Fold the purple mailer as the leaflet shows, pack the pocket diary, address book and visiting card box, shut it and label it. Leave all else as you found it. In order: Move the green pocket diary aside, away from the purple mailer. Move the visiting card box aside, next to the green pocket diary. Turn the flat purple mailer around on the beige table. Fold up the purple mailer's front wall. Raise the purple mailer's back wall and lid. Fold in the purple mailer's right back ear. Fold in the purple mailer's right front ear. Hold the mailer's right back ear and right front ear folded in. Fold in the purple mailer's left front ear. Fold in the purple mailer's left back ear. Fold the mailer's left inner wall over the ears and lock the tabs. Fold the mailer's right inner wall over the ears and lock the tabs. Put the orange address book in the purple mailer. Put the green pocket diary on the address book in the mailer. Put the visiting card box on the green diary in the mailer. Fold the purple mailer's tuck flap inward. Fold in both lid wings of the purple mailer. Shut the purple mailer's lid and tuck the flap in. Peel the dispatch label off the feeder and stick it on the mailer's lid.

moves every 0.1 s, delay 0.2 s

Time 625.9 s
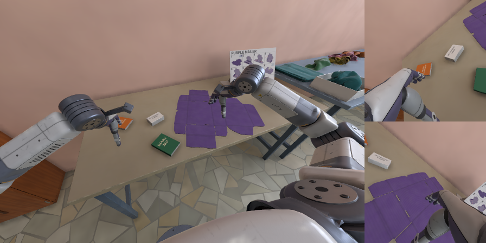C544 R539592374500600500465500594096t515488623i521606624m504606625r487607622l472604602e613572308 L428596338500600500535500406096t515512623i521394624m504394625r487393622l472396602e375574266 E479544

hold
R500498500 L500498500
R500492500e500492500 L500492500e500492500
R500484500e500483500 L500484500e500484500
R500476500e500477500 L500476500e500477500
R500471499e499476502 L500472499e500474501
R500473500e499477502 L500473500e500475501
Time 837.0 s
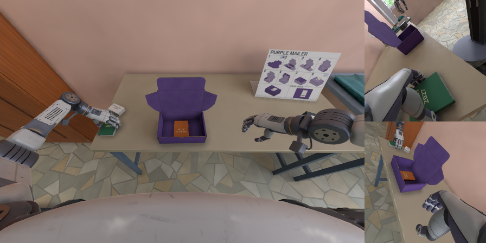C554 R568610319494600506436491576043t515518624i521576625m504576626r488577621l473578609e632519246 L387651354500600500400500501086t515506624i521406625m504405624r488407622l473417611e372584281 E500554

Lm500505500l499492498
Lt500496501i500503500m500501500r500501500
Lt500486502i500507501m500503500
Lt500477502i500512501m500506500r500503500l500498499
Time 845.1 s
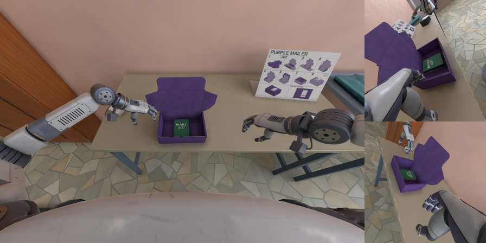C554 R568610319494600506436491576043t515518624i521576625m504576626r488577621l473578609e632519246 L444624346500600501408501461081t515501624i521405625m504405625r487404622l472404607e368578277 E500554

L451501508500483501500
L452502516500483500500
L453503524500483500500
L455504531500483500500
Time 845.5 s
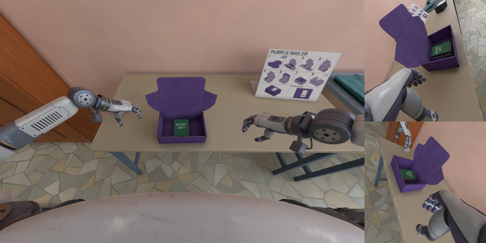C554 R568610319494600506436491576043t515518624i521576625m504576626r488577621l473578609e632519246 L425624349500600500419500441082t515501624i521405625m504405625r487404622l472404607e362572267 E500554

L456505537500482500500
L458505542500483500500
L461506545500483501500
L464506546500484501500
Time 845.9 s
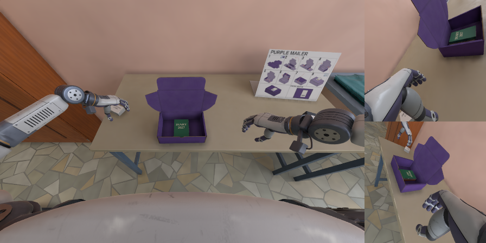C554 R568610319494600506436491576043t515518624i521576625m504576626r488577621l473578609e632519246 L407626363501600500435500424081t515501624i521405625m504405625r487404622l472404607e363573269 E500554

L467507547501485501500e516507529
L470506545501486501500
L476505538501488501500
L483504529500491501500
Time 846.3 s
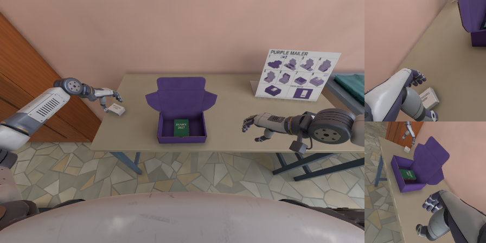C554 R568610319494600506436491576043t515518624i521576625m504576626r488577621l473578609e632519246 L393629381500600500453500412081t515501624i521405625m504405625r487404622l472404607e369577280 E500554

L491503516
L497501506
hold
L501499500501500500500
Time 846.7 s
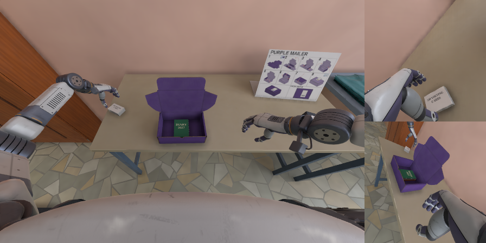C554 R568610319494600506436491576043t515518624i521576625m504576626r488577621l473578609e632519246 L388630388500600499460499408081t515501624i521405625m504405625r487404622l472404607e373578286 E500554

hold
L500501500
hold
L499505500500501500500
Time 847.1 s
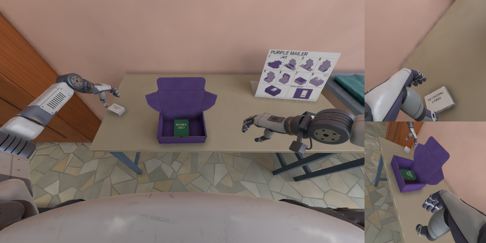C554 R568610319494600506436491576043t515518624i521576625m504576626r488577621l473578609e632519246 L389630388500600500460500408081t515501624i521405625m504405625r487404622l472404607e373578286 E500554

L499514499500503500500
L500524498500505500500
L500531498500506500500
L499532499
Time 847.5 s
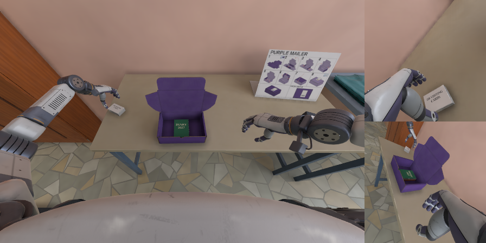C554 R568610319494600506436491576043t515518624i521576625m504576626r488577621l473578609e632519246 L388634388500600500457500410081t515501624i521405625m504405625r487404622l472404607e374580286 E500554

L500528500500502500500
L500524500
L500520500
L500516499
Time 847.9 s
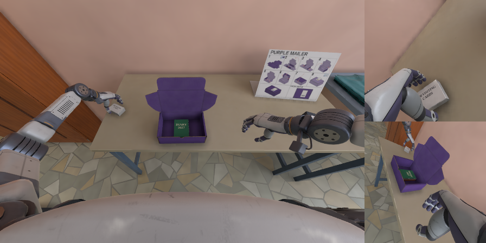C554 R568610319494600506436491576043t515518624i521576625m504576626r488577621l473578609e632519246 L388646388500600500453500412081t515501624i521405625m504405625r487404622l472404607e377584287 E500554

hold
hold
hold
Lt500495500i500506500m500505500r500504500l500504502
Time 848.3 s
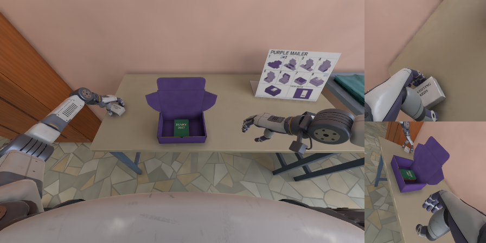C554 R568610319494600506436491576043t515518624i521576625m504576626r488577621l473578609e632519246 L388650387500600500453500412081t515501624i521405625m504405625r487404622l472404607e378586287 E500554

hold
Lt500495500i500505500m500505500r500504500l500504502
Lt500495500i500505500m500505500r500504500l500503501
Lt500495500i500506500m500505500r500505500l500505501
Lt500496500m500505500r500505500l500505500
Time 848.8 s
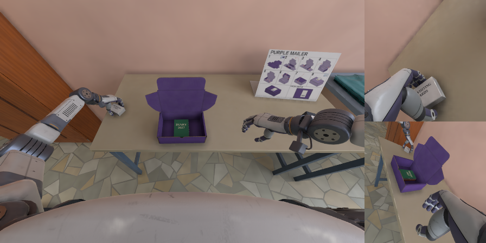C554 R568610319494600506436491576043t515518624i521576625m504576626r488577621l473578609e632519246 L388650387500600500453500412069t515496624i521412625m504411625r487409622l472409609e378586287 E500554

Lt500496500i500505500m500505500r500505500l500502500
Lt500496500i500505500m500505500r500505500l499499499
Lt500496500i500505500m500505500r500505500l499497498
Lt500496500i500501500m500505500r500505500l499497498
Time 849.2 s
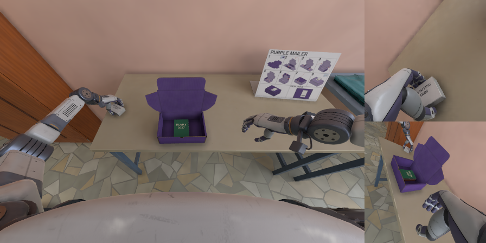C554 R568610319494600506436491576043t515518624i521576625m504576626r488577621l473578609e632519246 L388650387500600500453500412058t515490624i521418625m504417625r487415622l473418611e378586287 E500554

Lt500501500i500499500m500505500r500505500l499496498
Lt500497500i500502500m500501500r500506500l499505498
Lt500491500i500505500
Lt500486499i500507500m500501499r500501500
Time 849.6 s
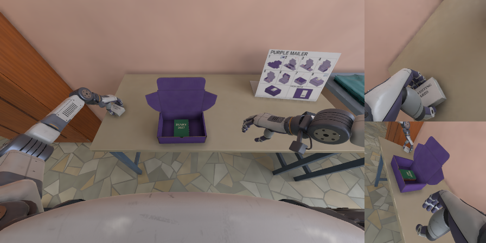C554 R568610319494600506436491576043t515518624i521576625m504576626r488577621l473578609e632519246 L388650387500600500453500412056t515491624i521419625m504421626r487421622l473418611e378586287 E500554

Li500505500m500502499r500501500l500496499
Lt500486499i500506499m500503499l500501500
Lt499487499i500507499l500501500
Lt499488499l500501500
Ll500501500
hold
L500494500
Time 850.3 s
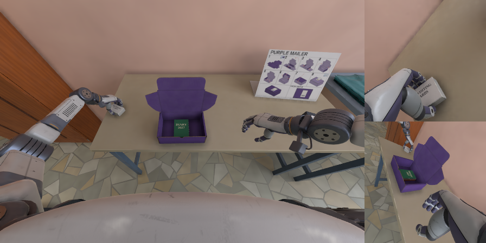C554 R568610319494600506436491576043t515518624i521576625m504576626r488577621l473578609e632519246 L388650387500600500453500412054t516489625i521420625m504420625r487421622l473421609e378586287 E500554

L500483500
L500469501
L500458501
L502454496500501500500e486480495
